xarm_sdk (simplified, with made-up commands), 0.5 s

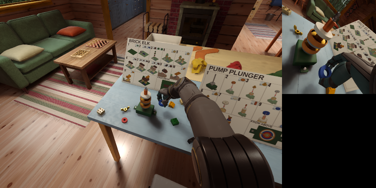R 478 250 845, 0 0 -100, 71 71 0, 35, tips 13 14 105, 20 61 105, 5 62 105. Base. Head 22 44. Camera 16 190 1342, 67 27 -69, 37 -93 0
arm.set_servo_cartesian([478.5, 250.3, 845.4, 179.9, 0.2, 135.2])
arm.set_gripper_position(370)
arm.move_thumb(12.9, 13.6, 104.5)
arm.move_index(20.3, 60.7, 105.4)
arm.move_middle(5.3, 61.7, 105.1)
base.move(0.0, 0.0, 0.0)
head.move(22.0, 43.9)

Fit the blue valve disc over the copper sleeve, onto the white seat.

arm.set_servo_cartesian([456.0, 293.3, 975.6, 179.8, 0.1, 133.3])
arm.set_gripper_position(213)
arm.move_thumb(13.0, 21.8, 103.5)
arm.move_index(20.0, 55.9, 104.4)
arm.move_middle(5.3, 57.7, 103.9)
base.move(-0.1, -0.1, 0.0)
head.move(22.0, 44.0)
